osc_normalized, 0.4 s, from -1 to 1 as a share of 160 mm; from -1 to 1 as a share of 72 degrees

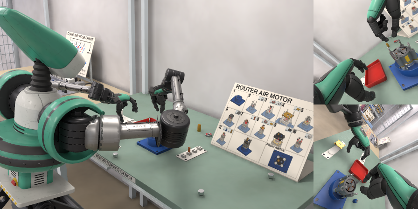R 573 4 171, 22 9 -97, 5 99 10, 4, tips 15 33 125, 15 61 126, 6 43 74, -10 40 66, -21 39 60. L 508 146 121, 34 4 -94, -93 -9 -35, 68, tips 15 -5 125, 24 -88 126, 6 -88 126, -10 -40 66, -21 -39 59. Base. Camera -395 -1069 722, 62 70 -34, 75 -66 1

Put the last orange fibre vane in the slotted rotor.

[0.034, -0.165, 0.033, -0.007, 0.020, -0.139, 0.88, 0.000, -0.006, 0.000, 0.001, 0.006, 0.000, 0.000, 0.000, 0.000, 0.000, 0.000, 0.000, 0.000, 0.000, 0.000, 0.000, 0.000, 0.000, 0.000, 0.000, 0.000, -0.41, 0.000, 0.000, 0.000, 0.000, 0.000, 0.000, 0.000, 0.000, 0.000, 0.000, 0.000, 0.000, 0.000, 0.000, 0.000, 0.000, 0.000, 0.000]
